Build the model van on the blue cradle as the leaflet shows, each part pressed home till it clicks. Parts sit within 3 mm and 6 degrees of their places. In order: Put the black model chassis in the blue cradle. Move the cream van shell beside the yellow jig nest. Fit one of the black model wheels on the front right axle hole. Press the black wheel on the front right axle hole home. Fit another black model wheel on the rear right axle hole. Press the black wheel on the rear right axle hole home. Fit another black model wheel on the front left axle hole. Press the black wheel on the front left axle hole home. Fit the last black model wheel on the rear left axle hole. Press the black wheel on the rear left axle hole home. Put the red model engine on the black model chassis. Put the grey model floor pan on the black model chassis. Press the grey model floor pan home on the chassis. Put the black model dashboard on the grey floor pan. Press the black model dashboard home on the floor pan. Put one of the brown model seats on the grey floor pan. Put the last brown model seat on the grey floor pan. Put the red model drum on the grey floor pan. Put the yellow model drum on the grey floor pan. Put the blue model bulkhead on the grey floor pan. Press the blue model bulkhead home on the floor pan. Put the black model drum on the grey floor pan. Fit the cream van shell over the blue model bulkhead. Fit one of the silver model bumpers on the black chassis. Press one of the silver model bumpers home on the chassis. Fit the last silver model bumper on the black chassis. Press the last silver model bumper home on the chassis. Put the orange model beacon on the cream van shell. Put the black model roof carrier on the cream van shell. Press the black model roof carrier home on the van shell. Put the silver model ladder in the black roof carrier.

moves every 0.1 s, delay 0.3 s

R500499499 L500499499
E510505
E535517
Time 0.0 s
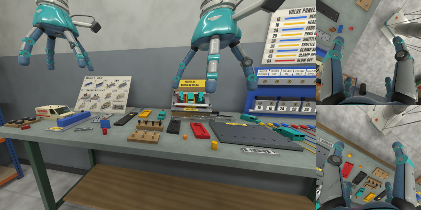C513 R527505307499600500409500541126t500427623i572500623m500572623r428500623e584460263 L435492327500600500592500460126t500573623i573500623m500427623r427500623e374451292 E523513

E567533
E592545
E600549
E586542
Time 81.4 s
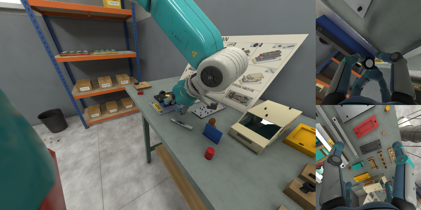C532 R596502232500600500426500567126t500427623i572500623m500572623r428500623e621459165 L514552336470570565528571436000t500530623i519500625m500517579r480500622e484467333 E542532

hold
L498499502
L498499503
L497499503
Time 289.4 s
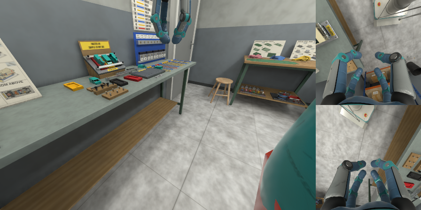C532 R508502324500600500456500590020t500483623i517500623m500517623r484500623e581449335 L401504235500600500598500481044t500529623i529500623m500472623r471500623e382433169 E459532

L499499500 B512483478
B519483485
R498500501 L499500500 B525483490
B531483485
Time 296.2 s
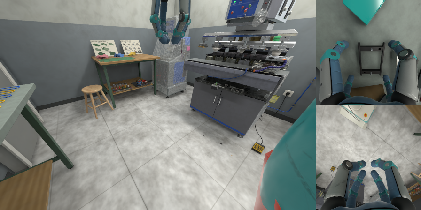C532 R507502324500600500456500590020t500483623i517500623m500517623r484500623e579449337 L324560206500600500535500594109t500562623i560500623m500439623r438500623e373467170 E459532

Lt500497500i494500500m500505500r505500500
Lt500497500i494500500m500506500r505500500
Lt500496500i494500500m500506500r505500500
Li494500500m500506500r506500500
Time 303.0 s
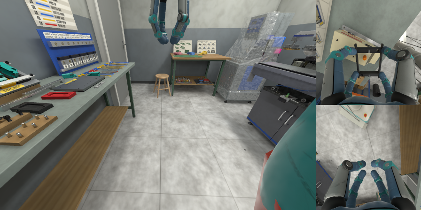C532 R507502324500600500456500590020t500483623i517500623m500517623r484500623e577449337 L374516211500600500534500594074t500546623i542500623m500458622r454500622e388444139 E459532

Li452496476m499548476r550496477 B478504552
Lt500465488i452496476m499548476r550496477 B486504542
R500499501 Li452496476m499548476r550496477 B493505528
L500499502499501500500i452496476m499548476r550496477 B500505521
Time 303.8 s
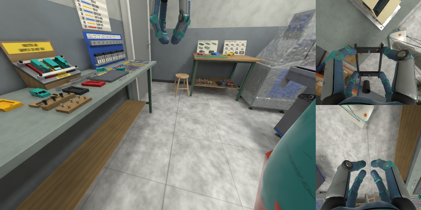C532 R507502324500600500456500590020t500483623i517500623m500517623r484500623e576449339 L374516212500600500535500594074t500546623i542500623m500458622r454500622e385444142 E459532

Li452496476m499548476r550496477 B525509537
L500499500i452496476m499548476r550496477 B529510545
R499499500 L499499499i452496476m499548476r550496477 B532511551
R499499500 Li452496476m499548476r550496477 B533513555
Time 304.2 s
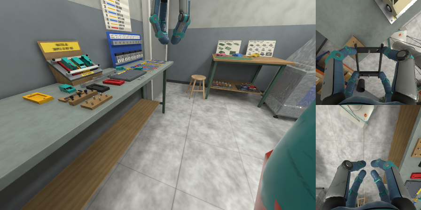C532 R507502324500600500456500590020t500483623i517500623m500517623r484500623e574449340 L374516212500600500534500594074t500546623i542500623m500458622r454500622e385444141 E459532

Lt500465489i452496477m499548477r550496478 B534515558
Li452496477m499548477r550495478 B535517559
Li452495476m499548476r550495477 B534518557
Li452495476m499548476r550495477 B532520555
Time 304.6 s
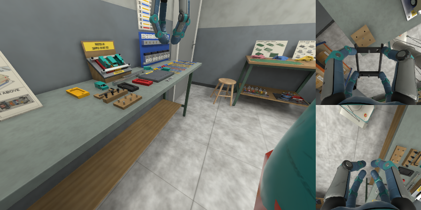C532 R507502324500600500456500590020t500483623i517500623m500517623r484500623e573449341 L374516212500600500534500594074t500546623i542500623m500458622r454500622e386444141 E459532

Li452495477m499548477r550495478 B531522550
Li452495477m499548477r550495478 B528524543
Li452495477m499548477r550495478 B525526537
Li452495477m499548477r550495478 B521527529
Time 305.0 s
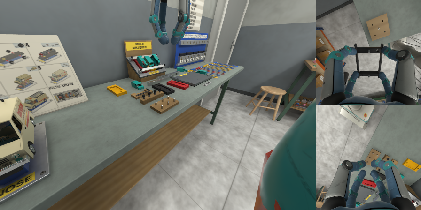C532 R507502324500600500456500590020t500483623i517500623m500517623r484500623e574449340 L374516212500600500534500594074t500546623i542500623m500458622r454500622e386444141 E459532

Li452495477m499548477r550495478 B517529519
Li452495477m499548477r550495478 B514530509
Lt500466489i452495477m499548477r550495478 B510532498
L501498500i452495477m499548477r550495478
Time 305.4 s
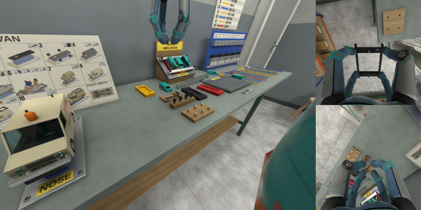C532 R507502324500600500456500590020t500483623i517500623m500517623r484500623e576449338 L374516212500600500535500594074t500546623i542500623m500458622r454500622e386444142 E460532

R503498498 Li452495476m499548476r550495477
Li452495476m499548476r550495477
Li452495477m499548477r550495477
Li452495477m499548477r550495477
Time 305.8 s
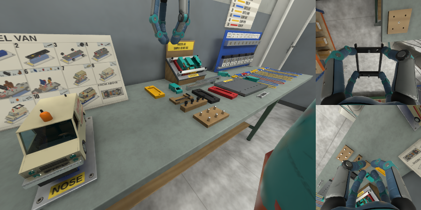C532 R507502324500600500456500590020t500483623i517500623m500517623r484500623e579449336 L374516212500600500535500594074t500546623i542500623m500458622r454500622e385444143 E460532

R500499499 L500499499i452495476m499548476r550495477
Li452495476m499548476r550495477
Li452495476m499548476r550495477
Li452495477m499548477r550495477
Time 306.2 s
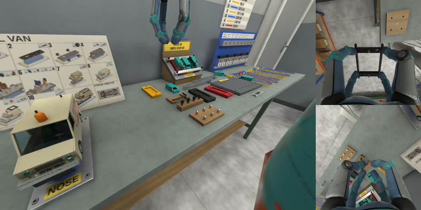C532 R507502324500600500456500590020t500483623i517500623m500517623r484500623e579449337 L374516212500600500534500594074t500546623i542500623m500458622r454500622e386444142 E460532

Li452495477m499548477r550495477
L501499501i452495476m499548476r550495477 B500500500
L507499508i452495476m499548476r550495477
L515499515i452495477m499548476r550495477
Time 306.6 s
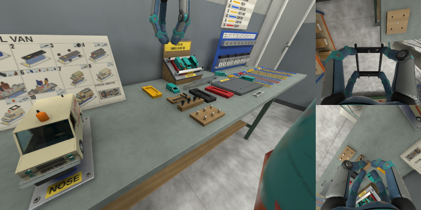C532 R507502324500600500456500590020t500483623i517500623m500517623r484500623e578449337 L374516212500600500535500594074t500546623i542500623m500458622r454500622e385444143 E459532

R503499501500501500500 L519501533i452494477m499548476r550494477
L521502544i452494477m499548476r550494477
L527501544500499500500i452494477m499548476r550494477
R501497496 L532500542501498500500i452494477m499548476r550494477e494490551
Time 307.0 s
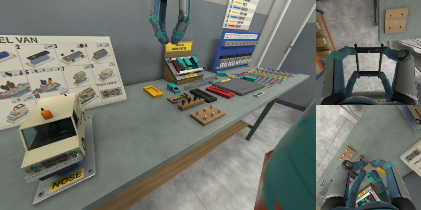C532 R507502324500600500456500590020t500483623i517500623m500517623r484500623e579449337 L378516217500600500534500594074t500546623i542500623m500458622r454500622e382442152 E459532

R499498497 L534501544501497500500i452494477m499548476r550494477e497491554
R498499501500499500500 L533502549500497500500i452494477m499548476r550494477e501493558
R498500501 L533503551500497500500i452494477m499548476r550494477e505496560
R500499499 L534501551501498500500i452494477m499548476r550494477e509499559
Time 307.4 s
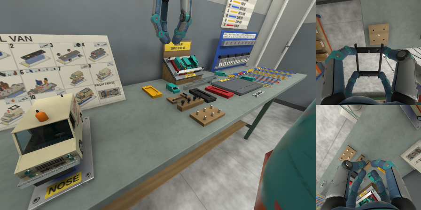C532 R507501323500600500456500590020t500483623i517500623m500517623r484500623e578449337 L390517237500600500533500595074t500546623i542500623m500458622r454500622e379438173 E459532

L534501550501498500500i452494477m499548476r550494477e513501557
L534502550500498500500t500467490i452494477m499548477r550494477e518503556
L534502551500498500500i452494477m499548477r550494477e522505554
L534502551501498500500i452494477m499548477r550494477
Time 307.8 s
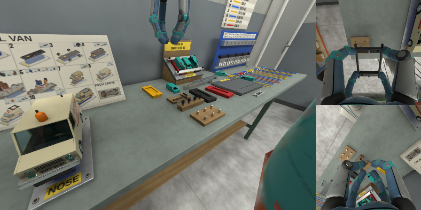C532 R507502323500600500456500590020t500483623i517500623m500517623r484500623e578449337 L404519259500600500529500596074t500546623i542500623m500458622r454500622e384437199 E459532

L532502548501498500500i452494477m499548476r550494477
L530503544501498499500i452494477m499548477r550494477
L527504540i452494477m499548477r550494477
L524505536500499500500i452494477m499548477r550494477
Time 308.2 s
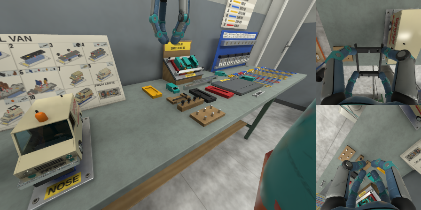C532 R507502323500600500456500590020t500483623i517500623m500517623r484500623e578449337 L419520281500600499526501597074t500546623i542500623m500458622r454500622e395441222 E459532

L520507530i452494477m499548477r550494477
L516510523i452494477m499548477r550494477
L510513514i452494477m499548477r550494477
L505514506i452494477m499548477r550494477
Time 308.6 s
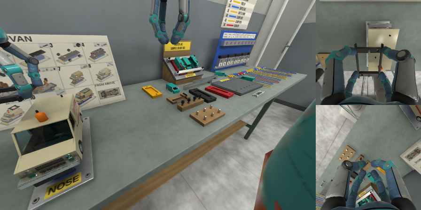C532 R507502323500600500456500590020t500483623i517500623m500517623r484500623e578449337 L430523298500600499524501597074t500546623i542500623m500458622r454500622e406448236 E459532

L501509501501499500500i452494477m499548477r550494477
Li452494477m499548477r550494477
L500499499i452493477m499548476r550494477
Li452493477m499548476r550493477
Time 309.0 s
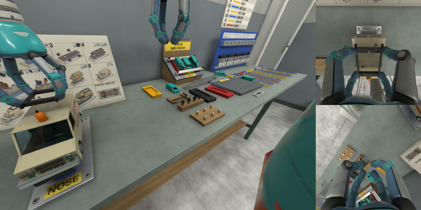C532 R507502323500600500456500590020t500483623i517500623m500517623r484500623e578449337 L434529304500600499524501597074t500546623i542500623m500458622r454500622e410452240 E459532

Li452493477m499548476r550493477 E501500
Li452493477m499548476r550493477 E516500
Li452493477m498548476r550493477 E545500
Li452493477m498548476r550493477 E579500
Li452493477m498548476r550493477 E606500
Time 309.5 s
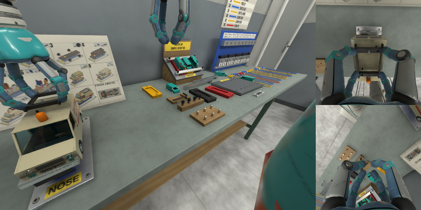C532 R508502323500600500457500590020t500483623i517500623m500517623r484500623e580449336 L435529305500600500524500597074t500546623i542500623m500458622r454500622e410452241 E460532

Li452493477m498548476r550493477 E618500
Li452493477m498548476r550493477 E613500
Lt500468490i452493477m498548476r550493477 E589500
Li453493477m498548476r550493477 E554500
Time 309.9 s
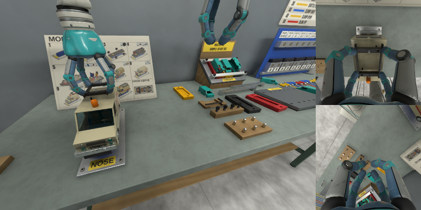C532 R544502312500600500495500600020t500483623i517500623m500517623r484500623e615449296 L470529323500600500560500580074t500546623i542500623m500458622r454500622e422452274 E483532

Li453493477m498548476r550493477
Li453493477m498548476r550493477
Li453493477m498548476r550493477
Li453493477m498548476r550493477
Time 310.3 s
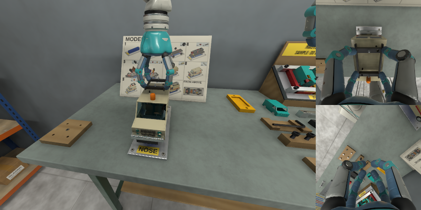C532 R568502294500600500525500597020t500483623i517500623m500517623r484500623e631449258 L500529327500600500581500559075t500546623i542500623m500458622r454500622e440452295 E500532

Li453493477m498548476r550493477
Li453493478m498548477r550493477
Li453493478m498548477r550493477
L500500500501501500500i453493478m498548477r550493477
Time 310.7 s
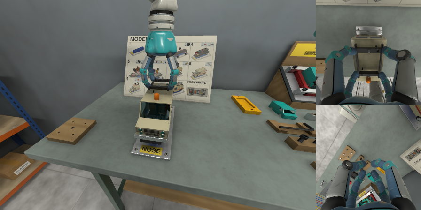C532 R569502294500600500526500597020t500483623i517500623m500517623r484500623e631449257 L501529327500600500582500558075t500546623i542500623m500458622r454500622e440452295 E501532

L500501501i453493478m498548477r550493477
L500502500i453493478m498548477r550493477
L500502500i453493478m498548477r550493477
L500502499i453493478m498548477r550493477
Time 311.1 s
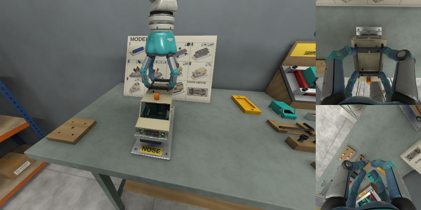C532 R569502294500600500526500597020t500483623i517500623m500517623r484500623e631449257 L501530328500600500582500557075t500546623i542500623m500458622r454500622e441453295 E501532

L500502499i453493478m498548477r550493477
L500502499i453492478m498548477r550493477
L500502499i453492478m498548477r550493477
L500502499t500468491i453492478m498548477r550493477
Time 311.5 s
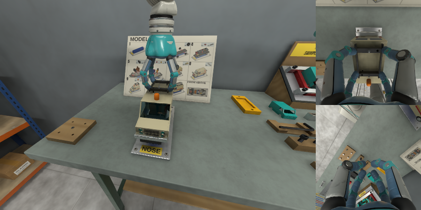C532 R569502294500600500526500597020t500483623i517500623m500517623r484500623e631449257 L501531328500600500582500557075t500546623i542500623m500458622r454500622e441453296 E501532

L500502499i453492478m498548477r550492477
Li453492478m498548477r550492477
Li453492478m498548477r550492477
Li453492478m498548477r550492477
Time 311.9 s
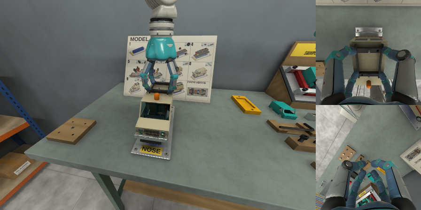C532 R569502294500600500526500597020t500483623i517500623m500517623r484500623e631449257 L501532328500600501582500557075t500546623i542500623m500458622r454500622e441454296 E501532

Li453492478m498548477r550492477
Lt500477495i463495487m498537487r540495487
L500499499t500493500i489498499m499512499r512498499
L500498499t500501500i501500500m500499500r499500500
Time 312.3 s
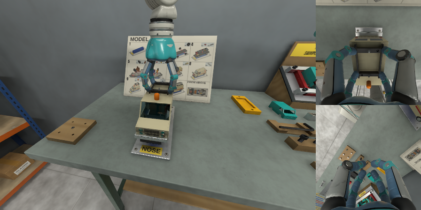C532 R569502294500600500526500597020t500483623i517500623m500517623r484500623e631449257 L501532328500600501582499557075t500546623i542500623m500458622r454500622e441454296 E501532

Lt500502500i502500500m500498500r498500500
Lt500502500i502500500m500498500r498500500
Lt500503500i504500500m500496500r497500500
Lt500512500i515500500m500485500r488500500
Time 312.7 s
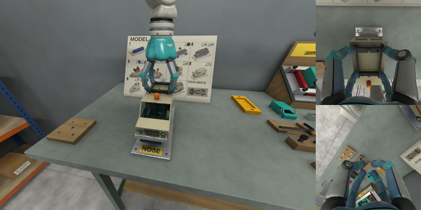C532 R569502294500600500526500597020t500483623i517500623m500517623r484500623e631449257 L501532328500600500582500557080t500549623i545500623m500455623r452500623e441454296 E501532

Lt500515500i518500500m500482500r485500500
Lt500508500i511500500m500489500r491500500
Lt500501500i503500500m500497500r498500500
L500496499t500497500m500501500r502500500
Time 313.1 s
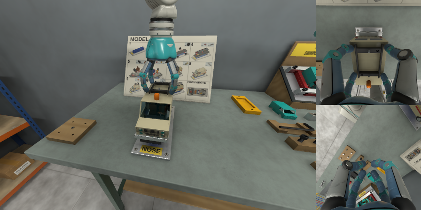C532 R569502294500600500526500597020t500483623i517500623m500517623r484500623e631449257 L501532328500600500582500557103t500560623i557500623m500443623r441500623e441454296 E501532

L501491499i499500500
L501489499
L500492499
hold
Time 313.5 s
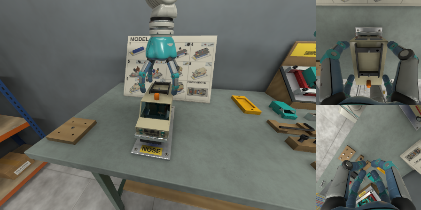C532 R569502294500600500526500597020t500483623i517500623m500517623r484500623e631449257 L501531328500600500582500557107t500560623i561500623m500440623r440500623e441453296 E501532

hold
Lt500499500i498500500m500502500r503500500
Lt500490500i490500500m500511500r512500500
Lt500489500i489500500m500512500r513500500
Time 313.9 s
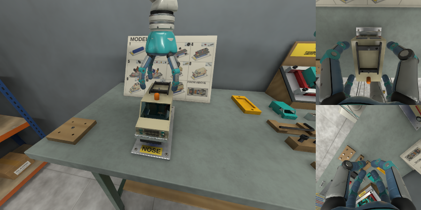C532 R569502294500600500526500597020t500483623i517500623m500517623r484500623e631449257 L501529328500600500582500557106t500560623i560500623m500440623r440500623e441452295 E501532

Lt500491500i489500500m500512500r513500500
Lt500495500i489500500m500512500r512500500
Lt500496500i488500500m500512500r511500500
Lt500495500i490500500m500505500r505500500
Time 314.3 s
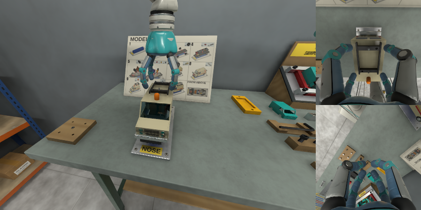C532 R569502294500600500526500597020t500483623i517500623m500517623r484500623e631449257 L501529328500600500582500557085t500549623i550500623m500451623r452500623e441452295 E501532

Lt500493500i495500500m500505500r504500500
Lt500498500i497500499m500504499r503500500
Lt500488498i481500495m500520495r520500495
L500499499t500495500i499500500m500501500r501500500
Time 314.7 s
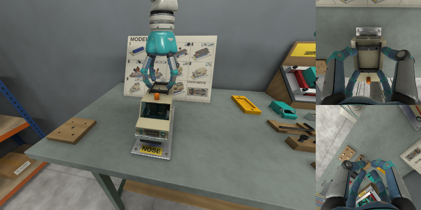C532 R569502294500600500526500597020t500483623i517500623m500517623r484500623e631449257 L501529328500600500582500557069t500543623i538500623m500460623r461500623e441452295 E501532

Li498500500m500502500r502500500
Li508500502m500492502r492500502
Lr495500501
hold
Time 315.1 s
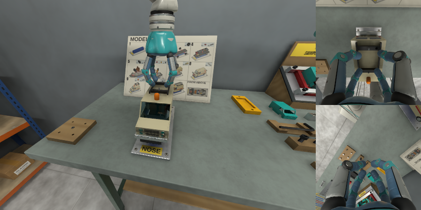C532 R569502294500600500526500597020t500483623i517500623m500517623r484500623e631449257 L501529328500600500582500557055t500536623i532500622m500468622r468500622e441452295 E501532

hold
hold
L500501499
L500504499
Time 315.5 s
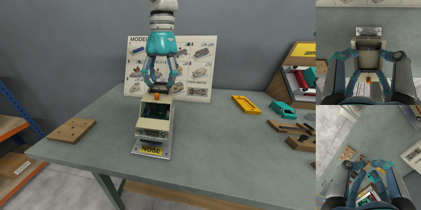C532 R569502294500600500526500597020t500483623i517500623m500517623r484500623e631449257 L501529328500600500582500557060t500537623i536500623m500464623r464500623e441453295 E501532

L500506499
L500507499
L500509499
L500512499
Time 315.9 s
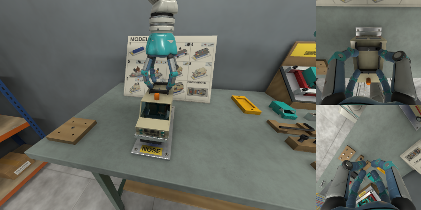C532 R569502294500600500526500597020t500483623i517500623m500517623r484500623e631449257 L501530328500600501582499557060t500537623i537500623m500463623r464500623e441453296 E501532

L500514499
L500516499r499500501
hold
L500515499
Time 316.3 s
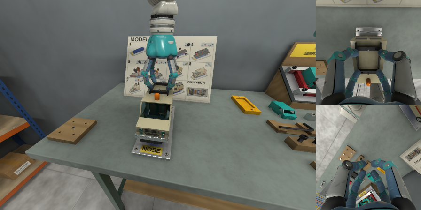C532 R569502294500600500526500597020t500483623i517500623m500517623r484500623e631449257 L502531328500600501582499557060t500537623i537500623m500463622r464500622e441454296 E501532

L500508499m500500502r498500502
L500500499i500500501
L500497499r498500502
L500495499
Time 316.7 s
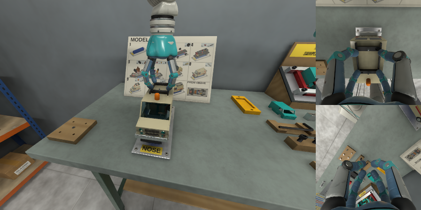C532 R569502294500600500526500597020t500483623i517500623m500517623r484500623e631449257 L502530328500600501582500557060t500537623i537500623m500463622r464500622e441454296 E501532

L499495499
Lr501500500
L500498499m500500499r501500499
hold
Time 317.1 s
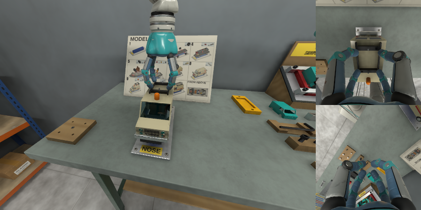C532 R569502294500600500526500597020t500483623i517500623m500517623r484500623e631449257 L501529328500600500582500557060t500537623i537500623m500463624r462500624e441453296 E501532

R502499499500501500500t500495500i505500500m500505500r495500500 L500496499
R513503500500503500500t500487500i513500500m500513500r486500500 L496487497e496489498
R525507501500507500500t500482500i518500500m500518500r482500500 L489477494
R536510499500511500500t500487500 L475475489
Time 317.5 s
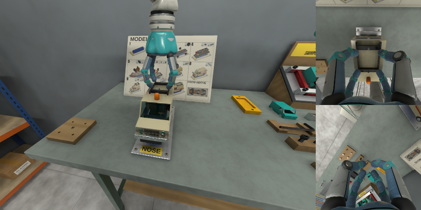C532 R569502294500600500526500596022t500482623i518500623m500518623r483500623e631449257 L501529328500600500582500557060t500537623i537500623m500463623r463500623e441452295 E501532

R544512497500514500500m500508500 L461478482
R551515494500519500500 L449481478
R556518490500523500500 L444482475
R559519486501527500500 L441483473
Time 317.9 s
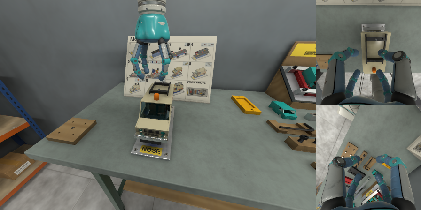C532 R584507294500600500541500591055t500466623i534500623m500534623r466500623e637451245 L491520323500600501582499557060t500537623i537500623m500463623r463500623e429443294 E501532

R560519484501530500500 L440484473e443482473
R558518481500531500500 L440485474
R558519479500532500500 L443486475
R557520477500534500500 L448488477
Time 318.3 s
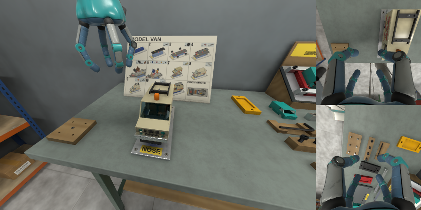C532 R609515288499600500573500568056t500465623i535500623m500535623r465500623e642450225 L466513313501600501582499557060t500537623i537500623m500463623r463500623e403434285 E501532

R556519476500535500500 L454489480
R556519475500535500500 L461490483
R556519474500535500500 L467491485
R556519474500534500500 L474493488e482500477
